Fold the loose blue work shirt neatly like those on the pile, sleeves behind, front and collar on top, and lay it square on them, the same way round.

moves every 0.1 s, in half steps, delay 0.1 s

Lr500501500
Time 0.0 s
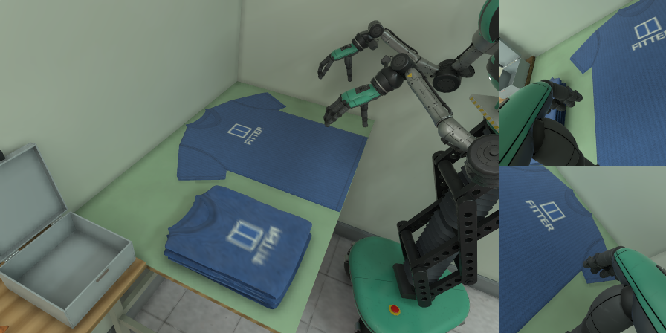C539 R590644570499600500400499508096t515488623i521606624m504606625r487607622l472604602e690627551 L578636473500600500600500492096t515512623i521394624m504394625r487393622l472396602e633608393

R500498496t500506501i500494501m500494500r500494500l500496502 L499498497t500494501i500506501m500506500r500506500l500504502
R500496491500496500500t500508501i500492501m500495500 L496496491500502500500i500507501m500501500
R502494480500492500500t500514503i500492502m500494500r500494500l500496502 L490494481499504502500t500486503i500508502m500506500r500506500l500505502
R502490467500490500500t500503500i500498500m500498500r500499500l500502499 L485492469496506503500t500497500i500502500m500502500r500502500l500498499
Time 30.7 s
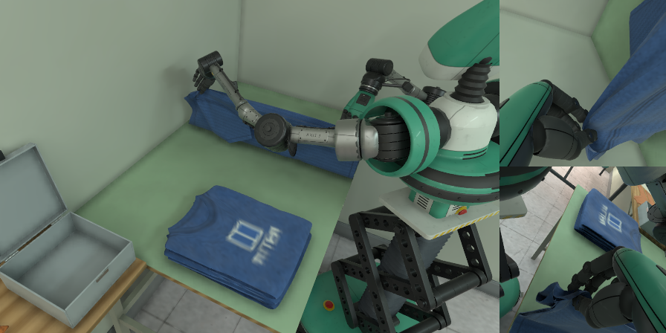C539 R591654479500600500445500416000t516544622i528555625m505557626r487551622l472552609e671643528 L460653541454585524466507406000t520459624i522443627m504457623r488453622l472451609e522634445

R489528471 L486526472498500499500
R489528471 L486526472
R488526473 L487526474499502497500
R489526474 L487526474e495502479
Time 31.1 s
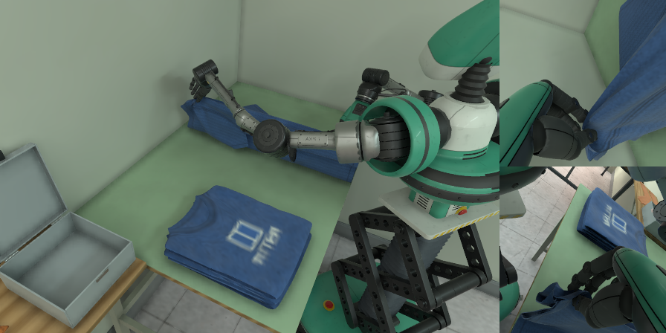C539 R589660473500600500446500416000t516544622i528555625m505557626r487551622l472552609e668646526 L457659536454586523466507406000t520459624i522443627m504457623r488453622l472451609e521636441

R489528474 L488526473498502499500
R488528473 L488526473
R489528471 L488526473
R488526473 L486526472498500499500
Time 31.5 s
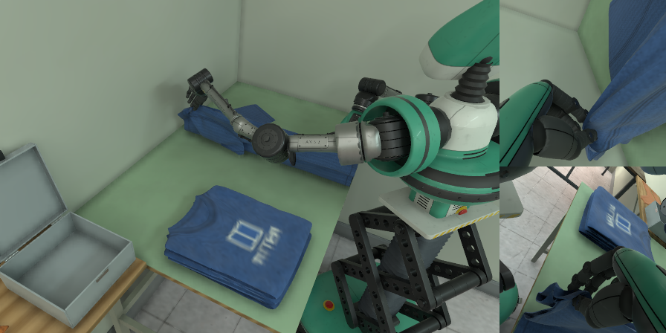C539 R586665468500600500446500416000t516544622i528555625m505557626r487551622l472552609e666648524 L454665530455586523465507407000t520459624i522443627m504457623r488453622l472451609e520637437

R488526473 L488526473498502499500
R488526473 L488526473
R489526471500498500500t504533481 L488526473
R489526471 L488526473498500499500
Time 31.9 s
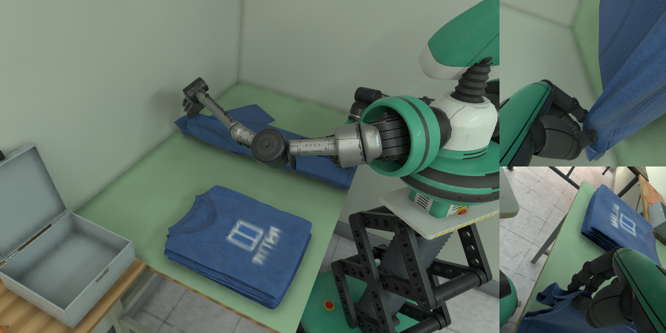C539 R583671462500600500446500416000t516544622i528555625m505557626r487551622l472552609e663650521 L452671525456587523464506407000t520459624i522443627m504457623r488453622l472451609e520639434

R489526471 L487524474498502499500
R489526471 L487526474
R489526474 L488524473498502499500
R489526474 L488524473
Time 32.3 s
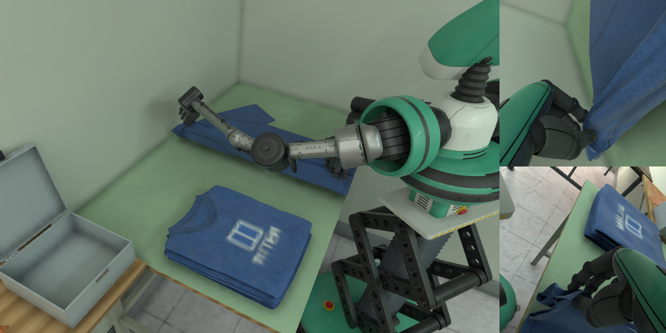C539 R581677457500600500447501415000t516544622i528555625m505558626r487551622l472552609e660653519 L449676519457587523463506407000t520459624i522443627m504457623r488453622l472451609e520641431

R489526471 L488524473498500499500
R489526471 L488526473498500499500
R487526470 L488524473498502499500
R487526470 L487524474
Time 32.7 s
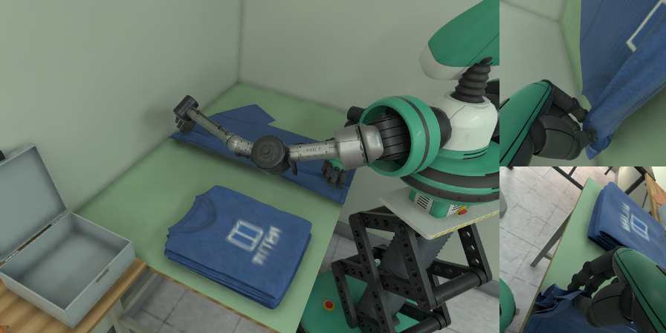C539 R578682451500600500447501415000t516544622i528555625m505558626r487551622l472552609e657655515 L446682513457588522462505407000t520459624i522443627m504457623r488453622l472451609e520641430

R487526470e482494495 L486524472498502499500
R489524471e480482503 L488524473t500465481i497525489m501505497
R488522473500498500500e480488496 L486522472t499471486i497521491m501503498
R487522470 L486522472498500499500t499472486
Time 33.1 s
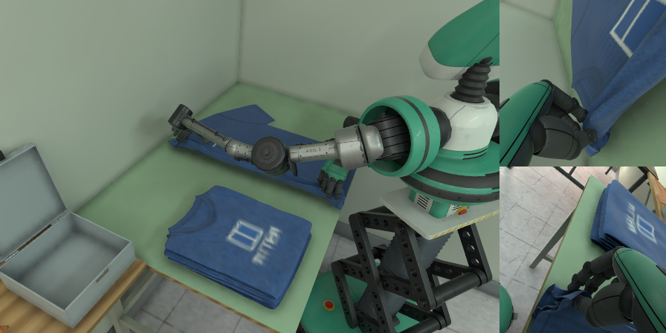C539 R575688445500600501447501415000t516544622i528555625m505558626r487551622l472552609e653654514 L444687507458588522461504408000t520459624i522443627m504457623r488453622l472451609e520642429

R487520470 L488518473t499470485i498523491m501504498
R490518472 L488516475t499466482i496525489m500506496
R492514477 L489514478498502499500t499467483i497525490m500506497
R494512483e494516481 L491510484t499467482i498526489
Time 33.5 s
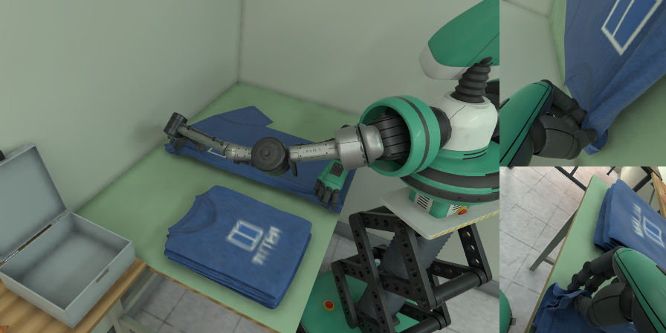C539 R573692439500600501448501415000t516544622i528555625m505558626r487551622l472552609e649655510 L441692502459589522461504408000t521459624i521442627m505457623r488453622l472451609e520642429

R495508488e498516483 L494508490t500464479i497528487m500507496
R499504490 L497504494t501462478i498530487
R498502495
L499502497
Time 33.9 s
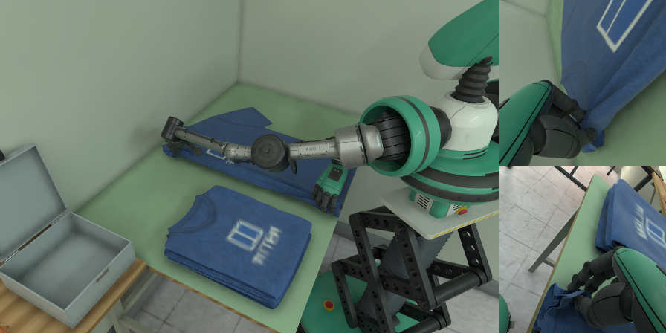C539 R572694437500600501448501415000t516544622i528555625m505558626r487551622l472552609e649657507 L440693499460589522460504409000t521458624i521442628m505458623r488453622l472451609e519640430

R501500498 Li497530486
hold
Rt504532481m499486493 Lt500463478m500506496
Rt502519491i492489495m499495496r500507501l498507502 Lt498477488i498517493m499496500r499491501l497492502
Rt500490501i493509500m499512499r500518501l498519502 Lt495508499i499493499m499479503r499480502l497478503
